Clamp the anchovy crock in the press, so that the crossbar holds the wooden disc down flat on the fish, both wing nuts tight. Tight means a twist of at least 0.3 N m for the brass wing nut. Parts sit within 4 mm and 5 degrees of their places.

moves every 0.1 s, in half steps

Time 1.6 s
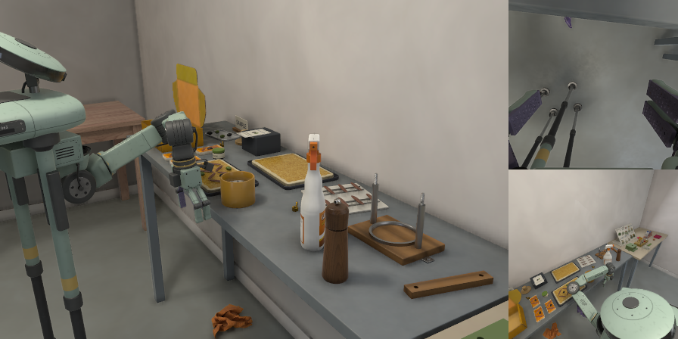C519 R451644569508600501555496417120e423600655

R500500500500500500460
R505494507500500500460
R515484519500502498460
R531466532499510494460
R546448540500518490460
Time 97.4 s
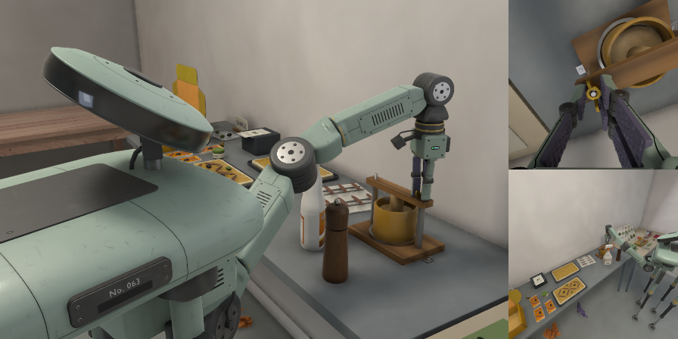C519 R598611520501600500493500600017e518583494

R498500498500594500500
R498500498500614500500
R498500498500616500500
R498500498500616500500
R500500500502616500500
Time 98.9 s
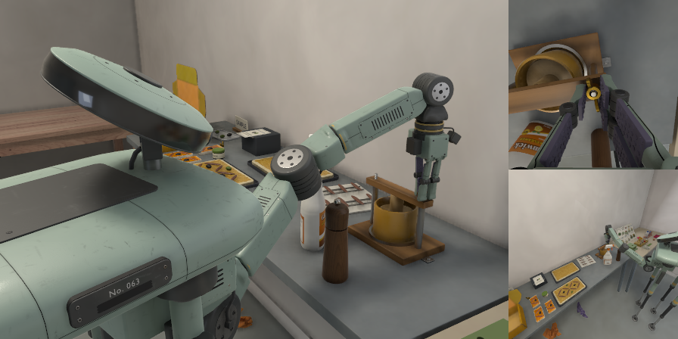C519 R598611520500600500520500402016e520589497

R502500498500614500500
R502500498500614500500
R502500498500614500500
R502500498502614500500
R502500498502616500500
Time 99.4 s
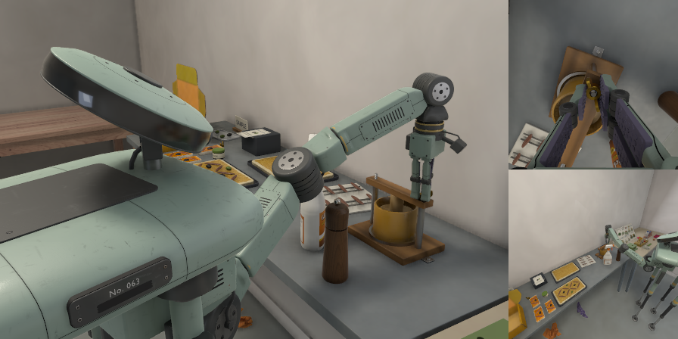C519 R598611520500600500426500433016e521590497

R502500498500612500500
R500500498500614500500
R500500498500614500500e496496501
R501500496500616500500
R501500496500614500500
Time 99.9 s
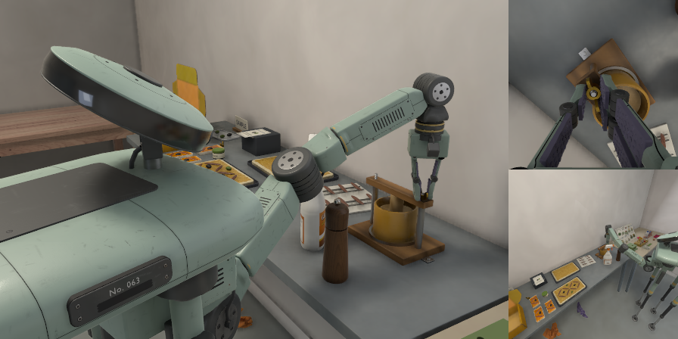C519 R598611520500600500404500528016e521590498

R501500496500616500500
R500498498500610500500e498498498
R500498498500586500500
R500498498500558500537
R500498498500538500500
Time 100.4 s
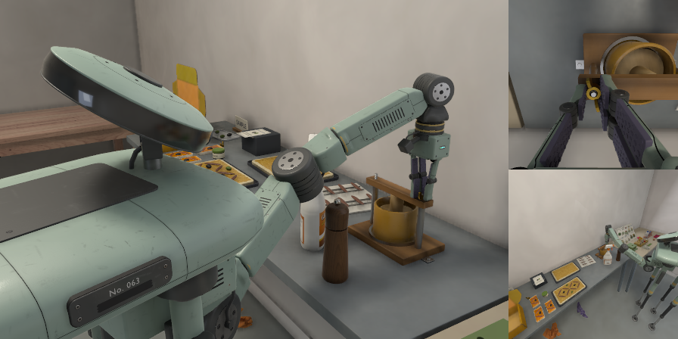C519 R598611520500600500456500590017e521590498

R500498498500526500500
R500500500500512500500
R500502500500504500500
hold
hold
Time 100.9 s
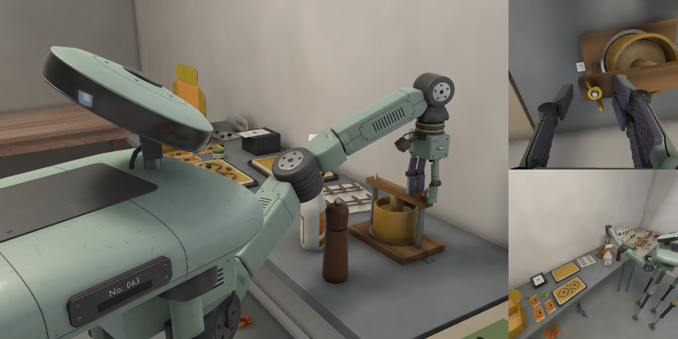C519 R598611520500600500468500595054e521590498

hold
hold
R500500500500454500500
R500500500500408500500
R500500500500390500500
